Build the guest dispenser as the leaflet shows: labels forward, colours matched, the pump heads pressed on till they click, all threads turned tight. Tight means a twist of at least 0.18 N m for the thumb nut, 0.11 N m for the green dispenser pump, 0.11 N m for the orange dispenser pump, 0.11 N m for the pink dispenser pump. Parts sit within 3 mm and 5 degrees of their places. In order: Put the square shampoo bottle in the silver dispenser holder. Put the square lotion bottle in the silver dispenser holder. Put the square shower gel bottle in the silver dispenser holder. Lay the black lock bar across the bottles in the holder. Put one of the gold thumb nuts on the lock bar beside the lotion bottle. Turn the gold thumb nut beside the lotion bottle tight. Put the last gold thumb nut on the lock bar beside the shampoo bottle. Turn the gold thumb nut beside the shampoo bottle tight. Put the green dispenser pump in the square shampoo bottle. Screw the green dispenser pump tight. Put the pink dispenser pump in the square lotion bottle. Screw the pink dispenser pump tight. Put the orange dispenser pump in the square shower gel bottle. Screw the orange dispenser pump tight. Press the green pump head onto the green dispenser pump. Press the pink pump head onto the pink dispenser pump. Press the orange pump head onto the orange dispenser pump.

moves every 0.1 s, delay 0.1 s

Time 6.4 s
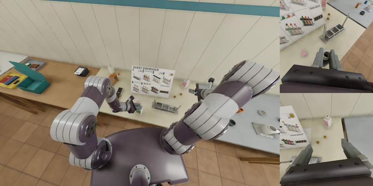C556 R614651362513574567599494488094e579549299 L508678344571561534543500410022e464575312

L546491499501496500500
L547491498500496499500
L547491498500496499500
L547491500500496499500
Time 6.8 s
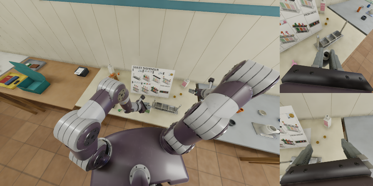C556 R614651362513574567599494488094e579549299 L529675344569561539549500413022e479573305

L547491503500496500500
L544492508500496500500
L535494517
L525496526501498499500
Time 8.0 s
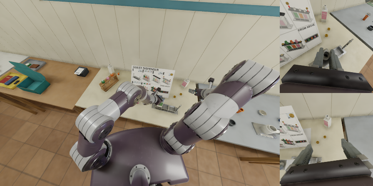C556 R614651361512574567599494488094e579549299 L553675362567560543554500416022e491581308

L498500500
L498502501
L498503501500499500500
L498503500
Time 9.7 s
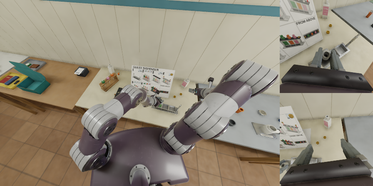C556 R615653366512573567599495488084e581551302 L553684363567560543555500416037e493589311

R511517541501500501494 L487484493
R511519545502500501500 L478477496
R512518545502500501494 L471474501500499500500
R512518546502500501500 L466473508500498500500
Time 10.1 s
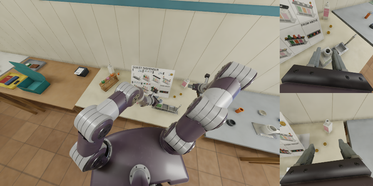C556 R620661385510573568599497488072e586563315 L544676361567560544555500417037e487580309

R512518546502500500494 L462475513
R512519546502500500500 L462475516500498500500
R513519546503500501493 L462475516
R513518545 L464477515500498501500
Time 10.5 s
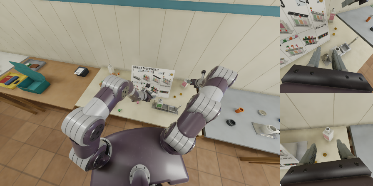C556 R626670404508572569599499489059e591578326 L529665367565560546557500418037e476571310

R512517543502500500497 L467479513500498501500
R510514537502500500500 L474483510
R508510528502501500500 L482488506500499500500
R505504515502501500500 L490493503
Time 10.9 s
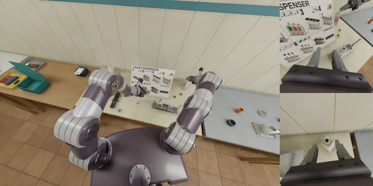C556 R630677419507571570599501489056e593592332 L518659372564561547559500419037e470566309

hold
hold
hold
R498508503
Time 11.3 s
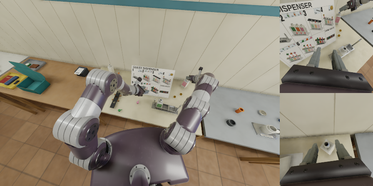C556 R631678422508570571599501489056e593597334 L517658372564561547559500419037e469565310

R498517508
R499520510501500500500
R500518509
R500513508
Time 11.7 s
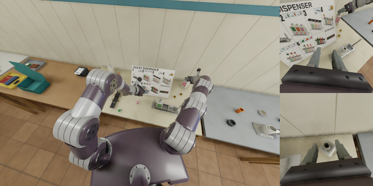C556 R631685425507570571599501489056e593605335 L517658372564561547559500420037e469565309

R499510505
R499504502
hold
R499498499
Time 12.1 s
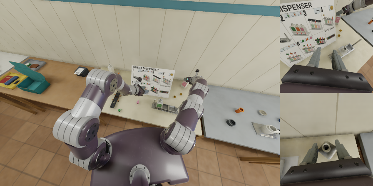C556 R631689428507570571599501489056e592615336 L517658372564561547559500420037e469565309

R499499498500500499460
R499498498500500499460
R498498499501500500460
R498498498501500500478
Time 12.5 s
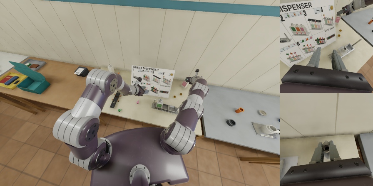C556 R631689428508570571599500489023e592615336 L517658372564561547559500420037e469565309

R499497498500500500500
R499491498
R499484498
R498480498
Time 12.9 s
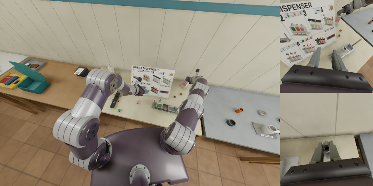C556 R631686428508570571599500489023e592612336 L517658372564561547559500420037e468565309

R498482497
R498488498
hold
hold
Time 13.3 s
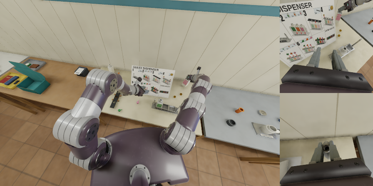C556 R631681428508570571599500489023e592607336 L517658372564561547559500420037e469565310

R499498498
hold
R497498496
R491498488500498500500
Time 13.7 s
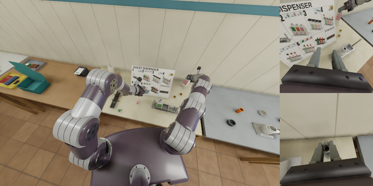C556 R631681428508570571599501489023e592607336 L517658372564561547559500420037e468565309

R484496478500495500500
R476495466500492500500
R470495457500490500500
R467494453500489500500
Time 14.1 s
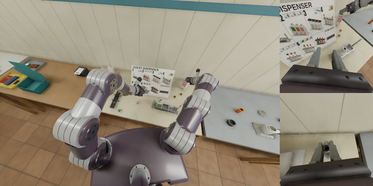C556 R623680415502569572600500498023e592592332 L517658372564561547559500419037e468565309

R466495453499489501500
R465495454499489501500
R466496454499489501500
R466496454500488501500
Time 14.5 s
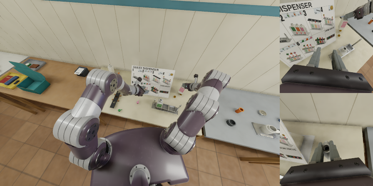C556 R609678396491570571599500513023e591579325 L517658373564561547559500419037e469565310

R466495453500488501500
R467495453500489500500
R467495453500489500500
R466495454500488501500
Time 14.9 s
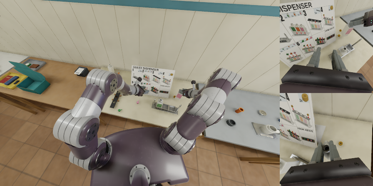C556 R596676377480569569596499528023e590571317 L517658373564561547559500419037e469565310

R466496453499488501500
R467496454499489501500
R470497457500490501500
R477503468500492501500
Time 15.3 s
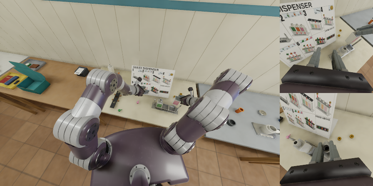C556 R583674358470569565591500542023e589566309 L517658373564561547559500419037e469565310

R485508480500495500500
R493507491
hold
Re509500506
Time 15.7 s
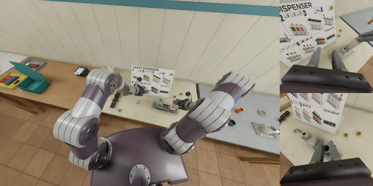C556 R579677353467569564589500546023e590568308 L517658373564561547559500419037e469565310

R499499498
hold
hold
R499501499500499501500
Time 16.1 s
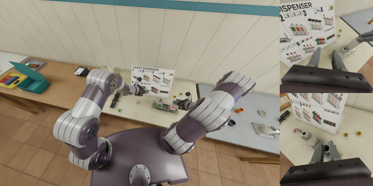C556 R579677353467569564589500546023e592568309 L517658373564561547559500420037e469565310

R499504499e507505505 Le500500499
R499507499500499500500
R499510498
R499512498
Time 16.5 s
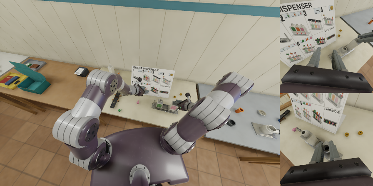C556 R579680353466569563588501547023e594571311 L517659373564561547559500420037e469565310

R499512499
R499511499
R499509499
R499505498
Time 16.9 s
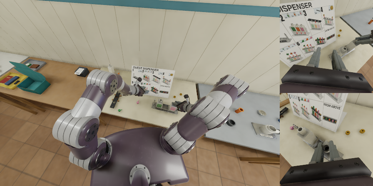C556 R579686353466569563588501547023e596577312 L517659373564561547559500420037e469565310

hold
R499500499
hold
R499500499499500500516
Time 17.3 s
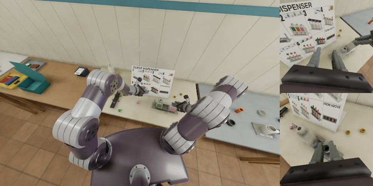C556 R579686353466569564588501547023e596577313 L517659373564561547559500420037e469566310

hold
R499500499500500500500
hold
R499497498
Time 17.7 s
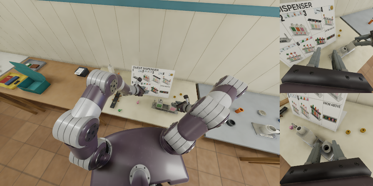C556 R579687353466569563588501547039e596577313 L517659373564561547559500420037e469565310

R501492494
R504486491
R505479488
R505474488
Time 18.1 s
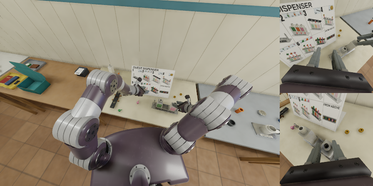C556 R580682350466569563588501547039e596572309 L517659373564561547559500419037e469565310

R503474492
R500479497
R499488499
hold
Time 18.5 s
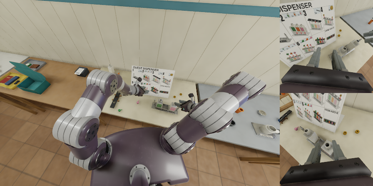C556 R582673348466570563588501547039e593564305 L517659373564561547559500420037e469566310

R499499499
hold
hold
B501504496
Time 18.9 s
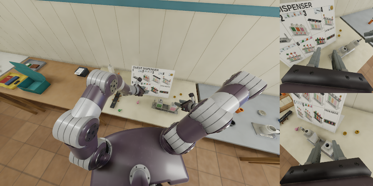C556 R581673348466569563588501547039e593564305 L517659373564561547559500420037e469565310

B502512488
B503522479
B505531471
B507538463
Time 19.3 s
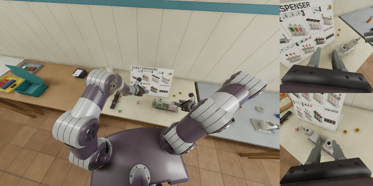C556 R580673348465569563588501547039e591564305 L516659373564561547559501420037e467565310

B508545456
B510552449
B511558443
B513563439
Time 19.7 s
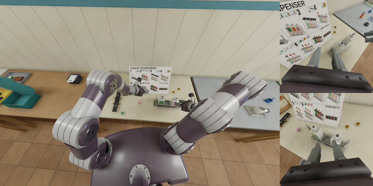C556 R581673348466569563588501547039e592564305 L516659373564561547559501420037e467565310

B514567436
B514569433
B514570431
B514570431
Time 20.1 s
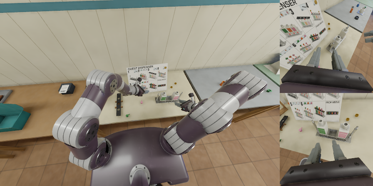C555 R581673348466569563588501547039e594564305 L517659373564561547559500420037e469565310

B514569432
B514567435
B513564438
B512559443
